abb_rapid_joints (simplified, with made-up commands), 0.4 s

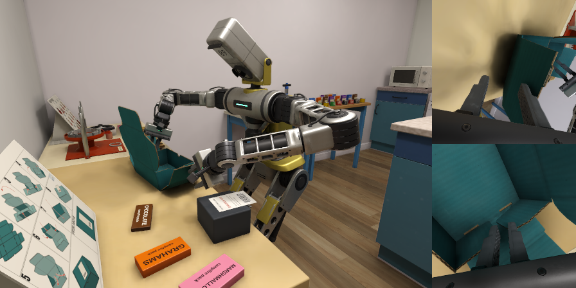R joints 88 57 -90 123 66 -84 -13, 443 -220 78, 38 -7 -92, 91 -16 39, 14. L joints 91 64 -106 109 -46 43 -157, 419 134 78, 6 -79 -61, 5 -61 79, 45. Torso joints 306. Base. Camera 783 816 432, -53 -80 -29, -83 56 -2
T_ROB_R: MoveAbsJ [88.4,56.8,-90.1,122.7,66.4,-84.2,-13.0], v10, fine, tool0;
T_ROB_R: g_MoveTo 13.8;
T_ROB_L: MoveAbsJ [91.3,64.0,-105.9,108.9,-45.5,42.8,-157.2], v10, fine, tool0;
T_ROB_L: g_MoveTo 44.8;
Set_torso [305.6];
Set_base [0.0,0.0,0.0];

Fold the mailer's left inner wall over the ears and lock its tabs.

T_ROB_R: MoveAbsJ [87.1,56.8,-90.9,121.9,65.6,-82.6,-13.2], v20, fine, tool0;
T_ROB_R: g_MoveTo 14.0;
T_ROB_L: MoveAbsJ [93.2,54.9,-106.4,110.2,-49.9,35.1,-146.5], v200, fine, tool0;
Set_torso [304.2];
Set_base [-0.1,0.0,0.0];
